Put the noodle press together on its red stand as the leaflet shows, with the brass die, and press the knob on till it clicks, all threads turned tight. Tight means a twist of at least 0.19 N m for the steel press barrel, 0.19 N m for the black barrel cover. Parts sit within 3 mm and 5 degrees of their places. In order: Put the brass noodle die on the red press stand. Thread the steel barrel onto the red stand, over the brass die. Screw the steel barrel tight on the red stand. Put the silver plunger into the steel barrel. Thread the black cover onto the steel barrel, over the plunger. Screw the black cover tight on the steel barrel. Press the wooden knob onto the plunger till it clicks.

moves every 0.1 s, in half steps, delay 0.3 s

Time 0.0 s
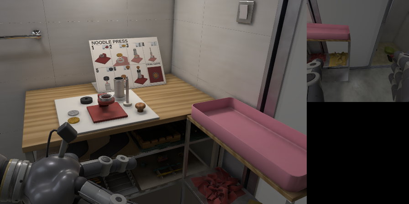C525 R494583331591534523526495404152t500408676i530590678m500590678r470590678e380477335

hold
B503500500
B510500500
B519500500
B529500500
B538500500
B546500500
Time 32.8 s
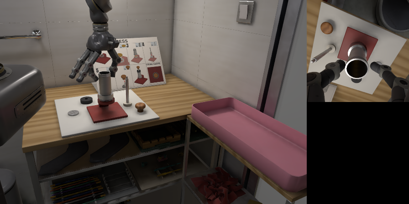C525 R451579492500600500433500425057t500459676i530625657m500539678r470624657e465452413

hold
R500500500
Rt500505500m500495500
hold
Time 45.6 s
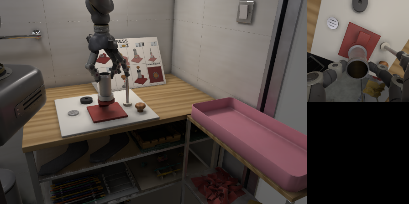C525 R451580493500600501579500561043t500465675i530595676m500531678r470595676e435445420

R499498498500612500500e464504507
R499498498500612500500
R499500498500614500500
R499500498500612500500
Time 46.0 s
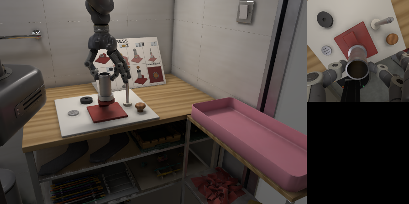C525 R451580493500600500594500467043t500465675i530595676m500531678r470595676e424446423

R499498498500610500500
R499498498500598500500
R499498498500584500500
R499498498500568500500
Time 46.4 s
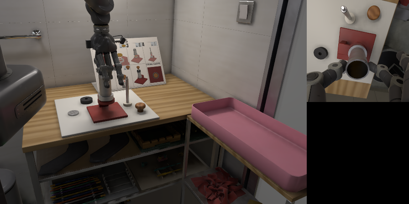C525 R451580492500600500544500410043t500465675i530595676m500531678r470595676e417448425

R499498498500558500500
R499498498500554500500
R500498500501550497500e482508502
R500498500502532499500
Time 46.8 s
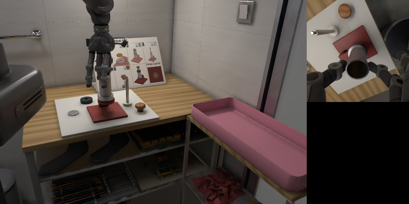C525 R451581492500600500479500402043t500465675i530595676m500531678r470595676e409451427

hold
R500498500500502500500
hold
R500498500500506500500
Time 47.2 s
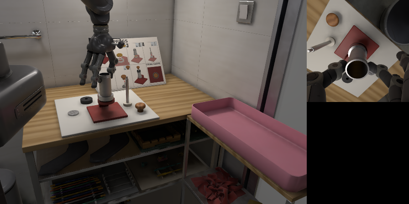C525 R451581492500600500448500415043t500465675i530595676m500531678r470595676e405453427

R500498500500520500500e483508504
R500498500500532500500e467518507
R499500498500524500500
hold
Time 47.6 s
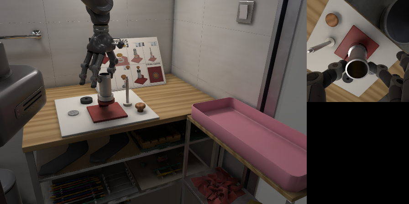C525 R451581492500600500445500416043t500465675i530595676m500531678r470595676e404454428

hold
Rt500516496m500475492
Rt500505499m500491498
R502500499t500499500m500501500
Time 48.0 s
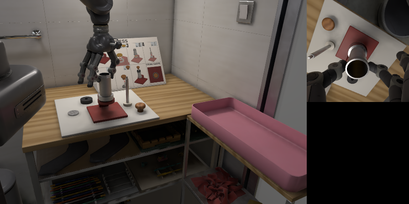C525 R451580493500600500436500423043t500465675i530595676m500531678r470595676e401455428

R502500499t500498500m500502500
R500500500502504499500t500497500m500503500
Rt500496500m500503500
Rt500494500i500514493m500506500r500514493
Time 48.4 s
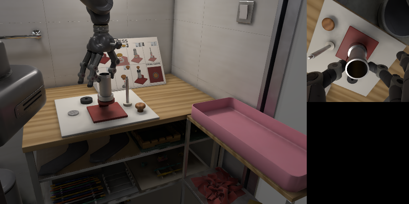C525 R451580492500600500436500423045t500463676i530595676m500532678r470595676e401455428

Rt500497500i500520489m500505500r500520489
Ri500520488r500522486
Ri500515489r500514489
R500498500i500510492r500510492
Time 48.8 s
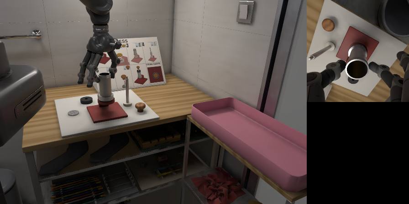C525 R451580492500600500434501424055t500459676i530602673m500537678r470603673e400455428

R500494500i500507494r500506495e491504501
R500486500r500504497e486504500
R500476500e483500496
R503464501r500501499e490492492
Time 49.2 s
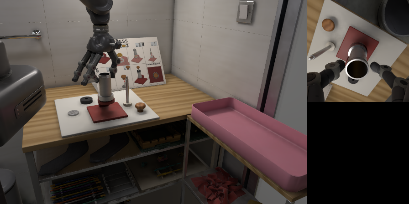C525 R451580492500600500434501425058t500458676i530621660m500539678r470622659e400456428

R510456505500498500500i500501499
R519452511501494502500
R530462517502478503500
R536476520506458506500e558480498
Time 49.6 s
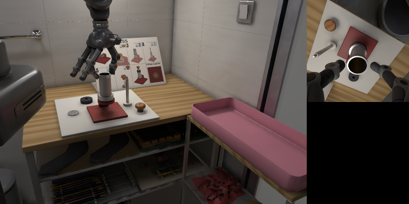C525 R451575493500600501434501425058t500458676i530624658m500539678r470624657e397455427

R537490521512438507500e575476495
R536500520516422506500e580478492
R531506516519416504500
R525508513522414505500
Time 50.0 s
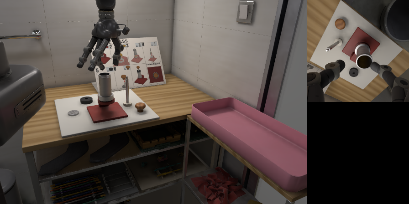C525 R458566497497600504455502411058t500458676i530624657m500539678r470625657e409449426

R522510512525416503500
R524510511526418500500
R521510510527420497500
R521512510530420495500
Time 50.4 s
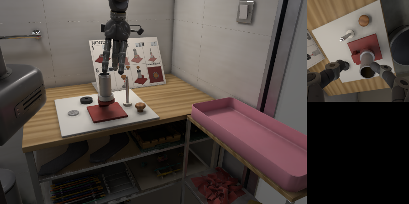C525 R464568500489599512510513401058t500458676i530624657m500539678r470625657e423447424

R521514510531420492500
R521514510532422491500
R521514510534424490500
R521516510536424486500
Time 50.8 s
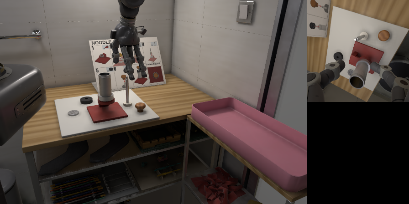C525 R468570503480595523566530431058t500458676i530625657m500539678r470625657e438446421

R521518510540424484500
R518518510541424483500
R519520511543424482500
R516522511544426479500
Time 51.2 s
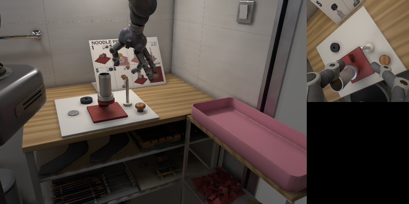C525 R473573506472590532594533491058t500458676i530625657m500539678r470625657e454449417

R512522511539440480500
R506520510531456485500
R501514509518474491500
R499510506510488496500
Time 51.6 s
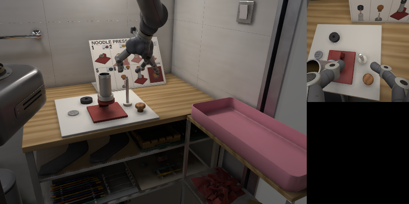C525 R477578509462582542581507558058t500458676i530625657m500539678r470625657e475458410

hold
hold
hold
hold
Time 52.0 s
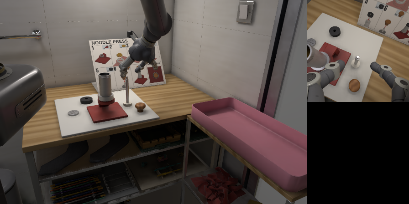C525 R477581511459579545569494572058t500458676i530625657m500539678r470625657e479462409

R498506501t500504500m500496500
R495510503t500512500m500488500
R491518508m500488500
R490526511t500512500m500488500
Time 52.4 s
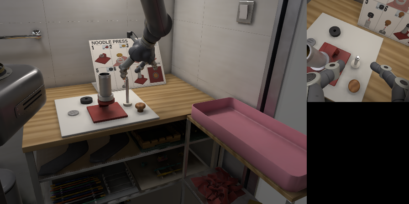C525 R478581511460579546570494572058t500458676i530625657m500539678r470625657e479462409

R490532514t500502500m500496499r500499501
R490530514t500509498i500495504m500486496r500495504
R489530512t500501500i500501500m500498500r500501500
R490526511t500508498i500497503m500489497r500497502
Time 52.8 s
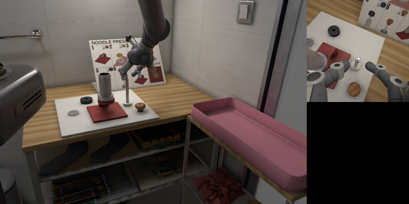C525 R476586513459579545570495572032t500471676i530625657m500526678r470625657e480465411

R493518507t500500501i500502498m500504502r500503498
R495510503t500504499i500499501m500495499r500500501
Rt500498501i500502498m500506502r500502498
R498502501
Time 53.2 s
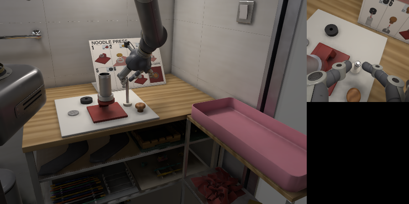C525 R473592516459579545570495572018t500476675i530622659m500517676r470623659e480471415

Rt500498501
Rr500501499
Rt500503500m500497500
Rt500504500m500496500
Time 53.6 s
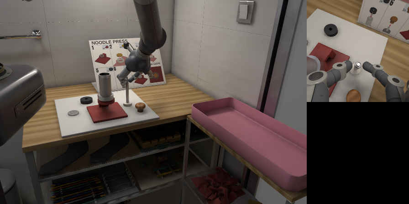C525 R473593516459579546570494572024t500475675i530624657m500522678r470624657e480471415

Rt500504500m500496500
Rt500504500m500496500
Rt500504500m500496500
Rt500504500m500496500
Rt500504500m500496500
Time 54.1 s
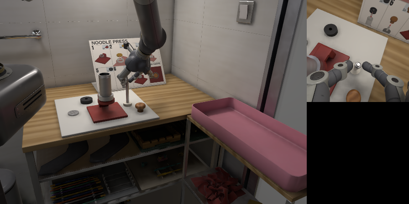C525 R473593516460579546570494572019t500477675i530624657m500520678r470625657e480471415

Rt500499500m500499500
Rt500506498i500498502m500489496r500497503
Rt500514494i500493506m500478490r500494505
Rt500520491i500493506m500471485r500493506
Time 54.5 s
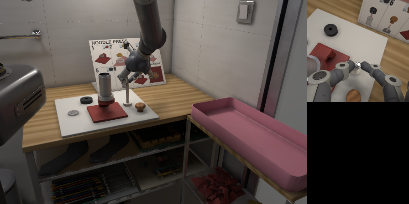C525 R473593516460579546570494572012t500481676i530624657m500516678r470625657e480471415

R500494500i500492506r500492506
R500482500t500520491i500492506m500471485r500492506
R499460498499504498500i500492506r500492506
R497438495497510499500i500492505r500492505
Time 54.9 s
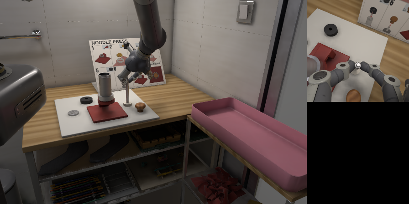C525 R473593516460579546570494572008t500482675i530619662m500514677r470620661e480471415

R493410493497518499500i500492505r500492505
R488390489499522498500i500492505r500492505
R481380481499524498500i500492505r500492505
R476378473497526499500i500493504r500492504
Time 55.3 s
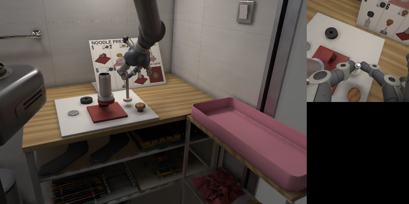C525 R473585515462580546572495569007t500483675i530610668m500514677r470610668e477464413

R466384462500526500500
R455394453500524500500r500496502
R449414442500524500500i500498501r500497501
R445438440501522502500
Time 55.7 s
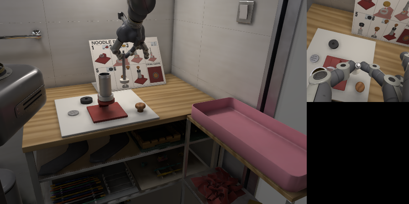C525 R469559511472581552584494554007t500483675i530600674m500514677r470600674e464442402

R448472445501518502500
R458498453501516502500
R471516466501510502500
R483522480500506500500
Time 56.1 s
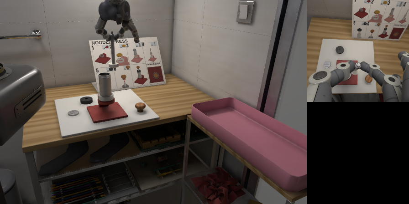C525 R459540499483580558593494536007t500483675i530598675m500514677r470595676e446424386

R493520493
R498512497
R500504500
hold
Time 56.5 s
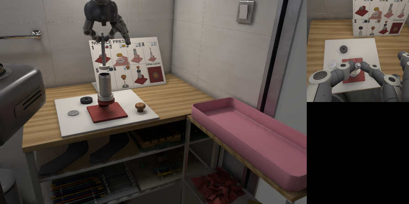C525 R452542491488579560596494527007t500483675i530597676m500514677r470595676e441421380

hold
R500504500
R500508500
R500514500
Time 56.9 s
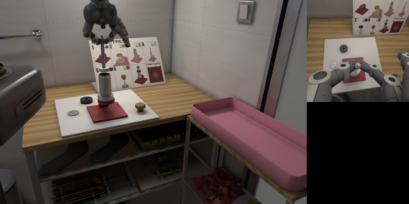C525 R451543491488579560596494527007t500483675i530597676m500514677r470595676e442421380

R500520500
R500528500
R500538500
R502550499
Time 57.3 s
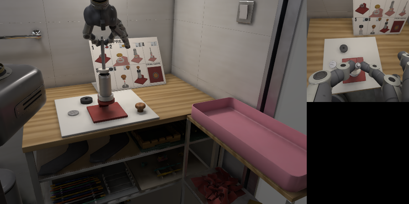C525 R451545491488579560596494528007t500483675i530597676m500514677r470595676e443422381

R500564500
R500570500
R502566499e636580494
R502552499e602572496
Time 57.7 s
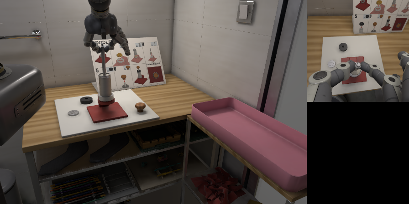C525 R451553491488579560596494527007t500483675i530597676m500514677r470595676e451426384

R498542501e571558500
R498528501e543538501
R500514500e522520500
R500506500e510510501
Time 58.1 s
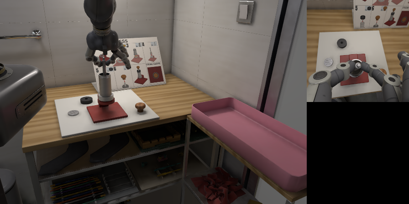C525 R452567491488579560596494527007t500483675i530597676m500514677r470595676e476440384

Re504504500
hold
hold
Rt500510496m500485493
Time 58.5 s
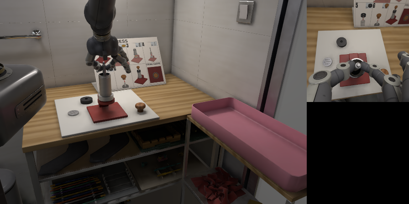C525 R451571491488579560596494528007t500483675i530597676m500514677r470595676e482446384

Rt500499500m500499500
Rt500498500m500501500
Rt500497500m500502500
Rt500497500m500503500
Rt500492500i500508496m500509500r500508496
Rt500484500i500516491m500517500r500519490
